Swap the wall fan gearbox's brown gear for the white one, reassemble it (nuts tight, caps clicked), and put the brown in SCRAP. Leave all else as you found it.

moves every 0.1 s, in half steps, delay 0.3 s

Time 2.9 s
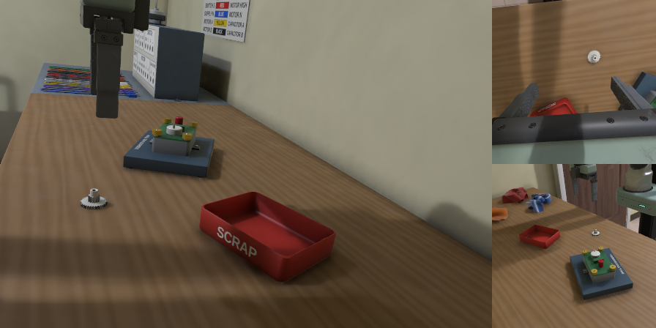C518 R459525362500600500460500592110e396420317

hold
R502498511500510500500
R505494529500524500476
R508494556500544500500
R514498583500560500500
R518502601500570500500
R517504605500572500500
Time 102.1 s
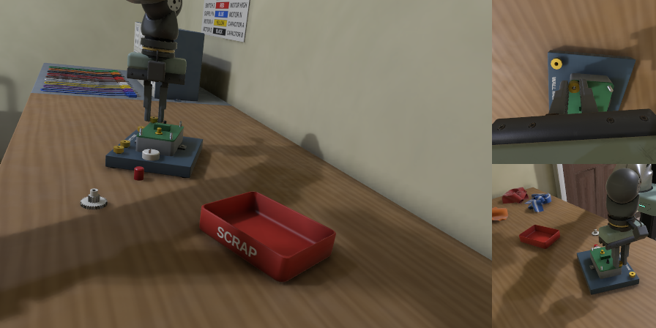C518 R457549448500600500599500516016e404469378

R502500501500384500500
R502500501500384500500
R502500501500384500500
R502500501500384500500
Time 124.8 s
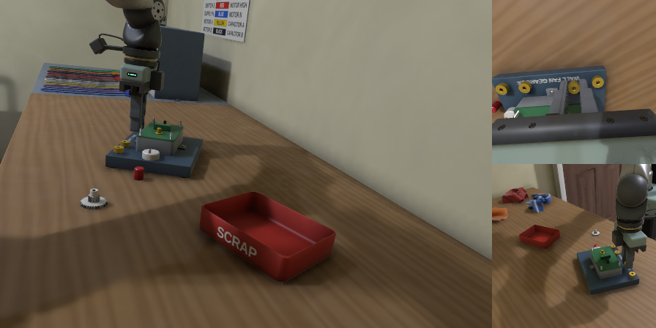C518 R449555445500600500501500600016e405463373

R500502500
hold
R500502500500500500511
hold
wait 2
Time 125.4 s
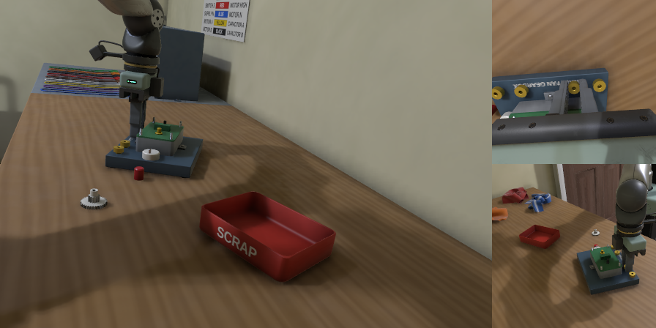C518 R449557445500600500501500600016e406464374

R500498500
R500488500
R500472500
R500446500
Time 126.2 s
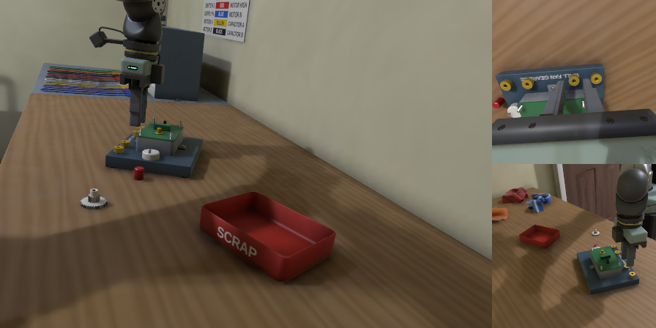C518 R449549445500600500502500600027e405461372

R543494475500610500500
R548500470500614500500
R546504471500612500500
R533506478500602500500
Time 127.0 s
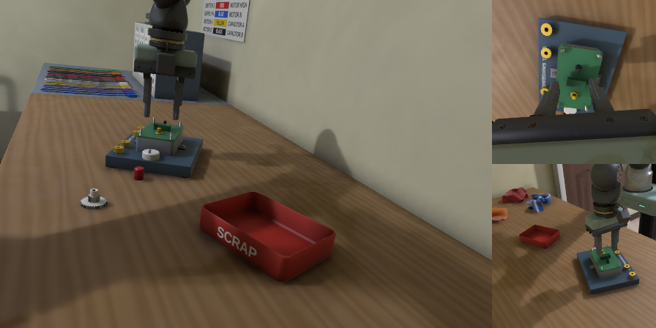C518 R463544436500600500598500522044e404460372

hold
R500512500
R500524500
R500524500498500499500
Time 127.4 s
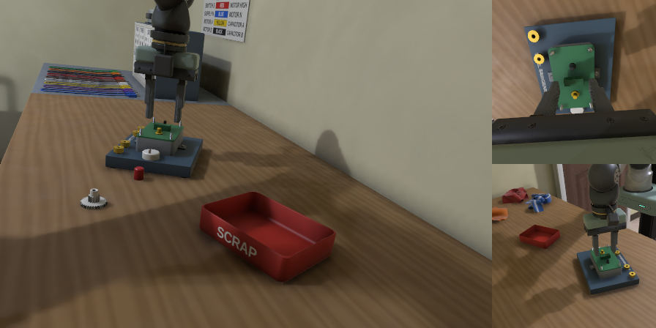C518 R464545436500600500600500499044e404461373

R500514500
hold
R500502500
R500500500500500500460
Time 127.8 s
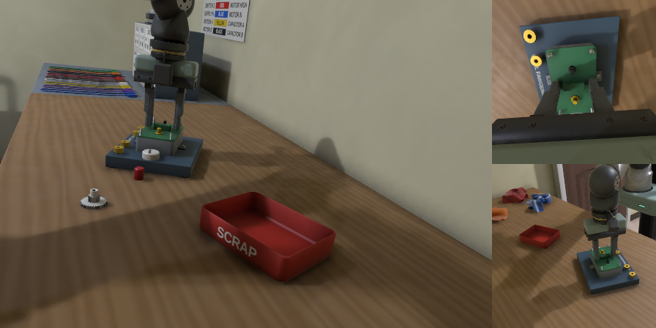C518 R464549436500600500600500499044e404463374

R500500500500500500460
R500500500500500500460
R500500500500500500490
R500500500500500500490
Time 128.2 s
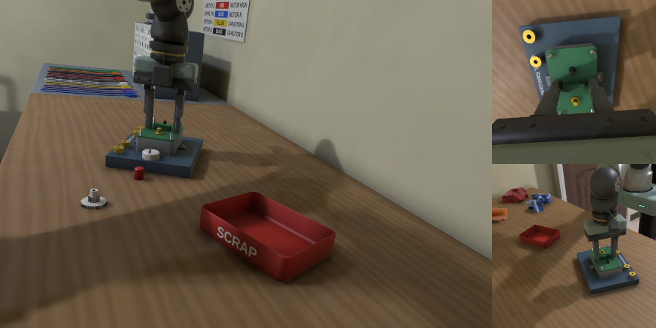C518 R464549436500600500600500499032e404463374

R500500500500500500490
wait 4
R500488500
R500474500
R500466500
R498464499
R483470494
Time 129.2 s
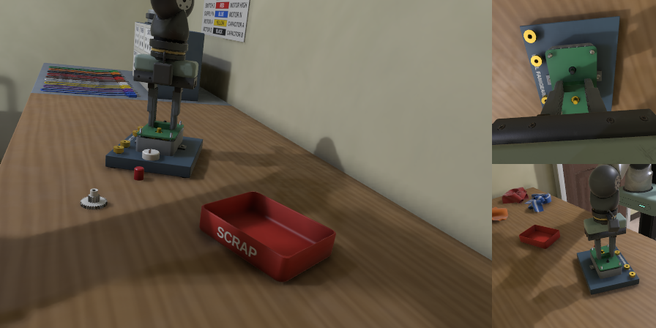C518 R464547436500600499600500499031e404463374

R461480484
R431488472
R407496462
R397508456
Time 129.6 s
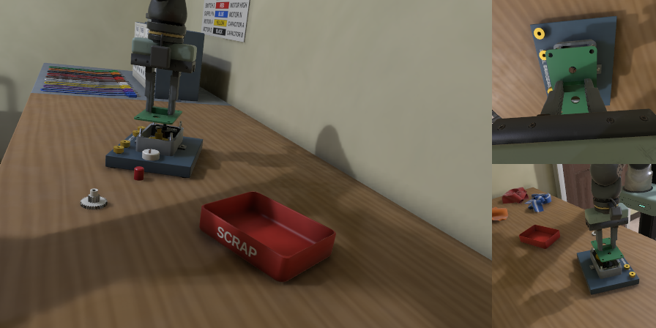C518 R461541435500600500600500499031e402459372

R402522458500500500500
R424538468
R451550481
R477556492
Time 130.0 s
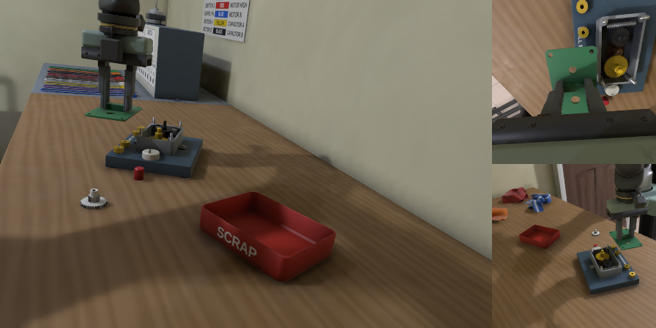C518 R441541426500600500600500499031e389444366

R493556496
R500554500
R500552500
R500536500
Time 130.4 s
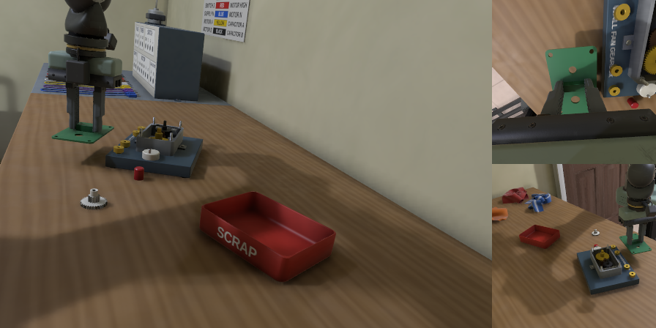C518 R432552422500600500600500499031e383441365

R500518500
hold
hold
R500502500500500500513
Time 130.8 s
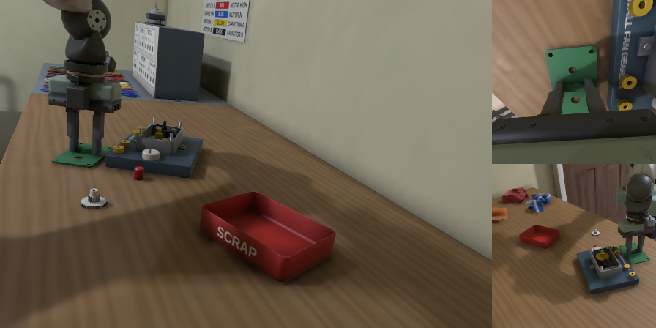C518 R432562422500600500600500499031e385446369

hold
hold
hold
R500498500
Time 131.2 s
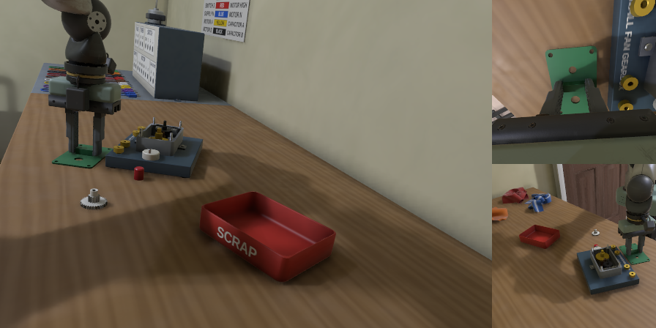C518 R432562422500600500600500499044e385447369

R500486500
R500474500
R500470500
R504468501
R518458504
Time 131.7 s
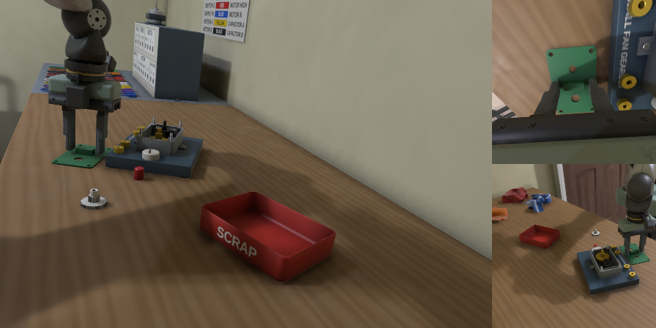C518 R432560422500600500600500499044e385446369

R538450507500500500480
R568440513
R591438519
R604464519
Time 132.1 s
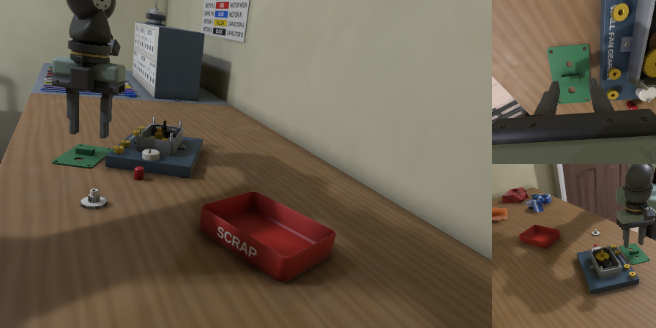C518 R434552423500600500600500499044e385443366

R600496517
R577514516
R547516510
R522510503
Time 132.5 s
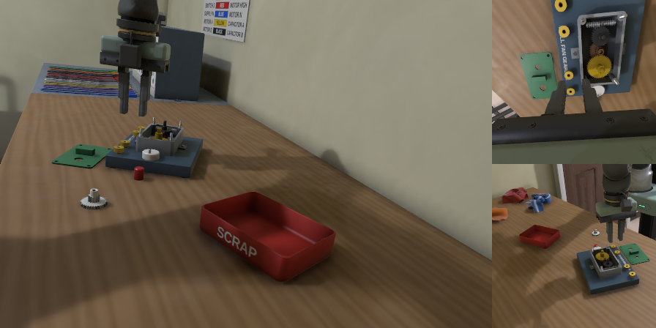C518 R455542427500600500600500499024e394447367

R506504502
hold
hold
R500522500
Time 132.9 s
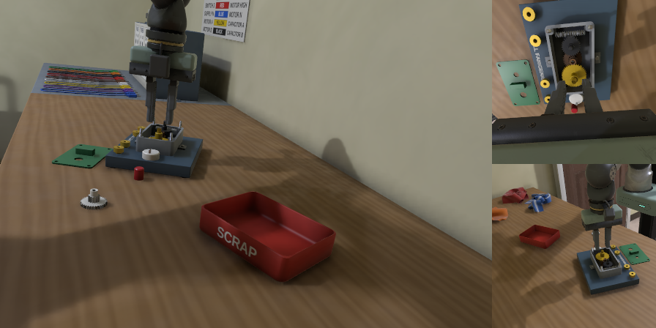C518 R464544428500600500600500499024e402455370

R500542500
R500538500
R500518500
R500508500
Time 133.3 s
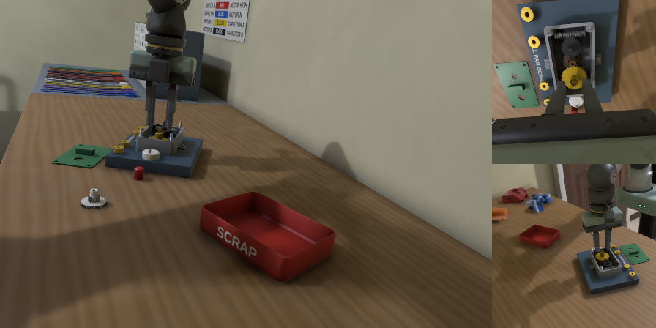C518 R464548429500600500600500499024e402456370

hold
hold
R500500500500500500476
hold
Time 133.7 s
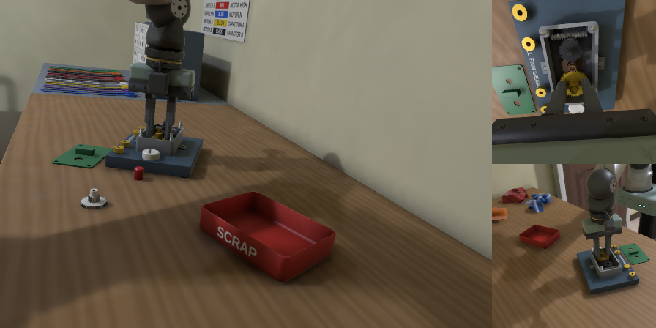C518 R464552429500600500600500499024e403458371

hold
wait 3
R500486500
R500472500
R500452500
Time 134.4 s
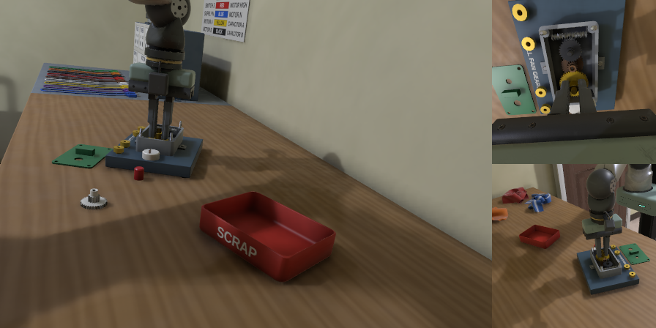C518 R464552429500600500600500499013e403458371

R502440501
R515452499
R533474497
R559488495
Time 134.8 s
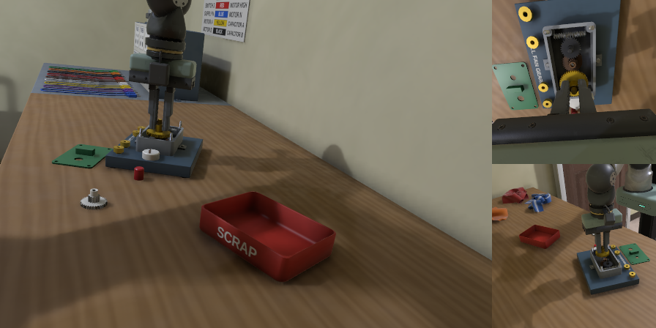C518 R464546429500600500600500499013e402456370

R580496494
R591526493
R587552494
R565558495
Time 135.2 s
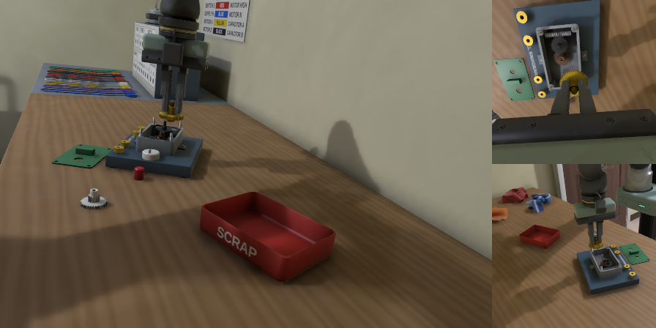C518 R471538428500600500600500499013e407457369

R542552495
R522556499
R506562500
R500544500
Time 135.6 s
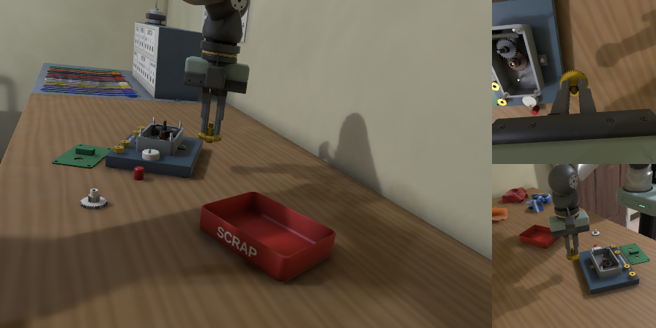C518 R489547427500600499600500499013e421474369

R500520500
R500506500
hold
hold
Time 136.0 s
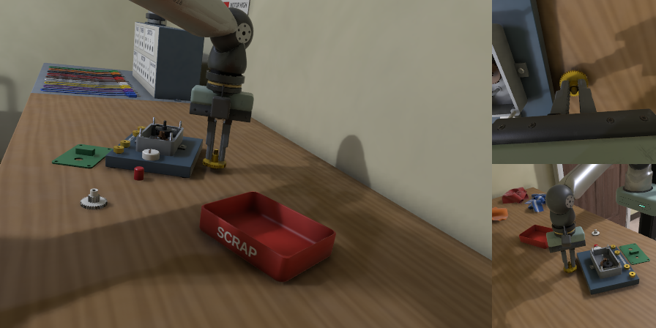C518 R492559427500600500600500499013e424481370

R500502500500500500511
hold
hold
hold
